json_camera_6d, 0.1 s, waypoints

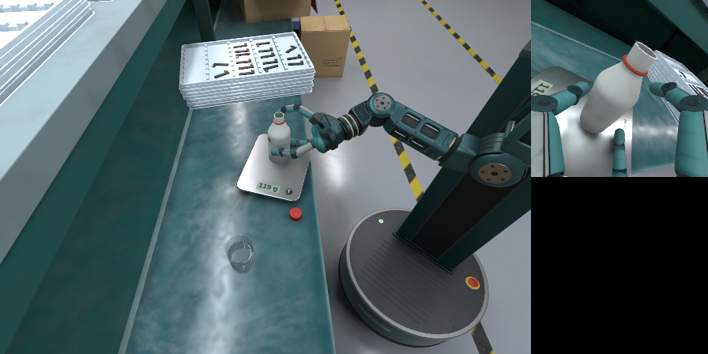R 47 -109 733, -88 0 48, 32 -75 58, 100, tips 0 -58 153, 50 29 152, -50 29 152. Camera 584, -4 -63 -77
{"arm": {"position": [0.047, -0.109, 0.733], "rotation": [-0.359, -0.666, -0.654, 0.321, -0.746, 0.584], "gripper": 0.100, "thumb": [0.000, -0.058, 0.153], "index": [0.050, 0.029, 0.152], "middle": [-0.050, 0.029, 0.152]}}

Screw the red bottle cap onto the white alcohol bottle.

{"arm": {"position": [0.082, -0.100, 0.697], "rotation": [-0.434, -0.659, -0.614, 0.316, -0.750, 0.581], "gripper": 0.069, "thumb": [0.000, -0.044, 0.153], "index": [0.035, 0.020, 0.152], "middle": [-0.034, 0.020, 0.152]}}
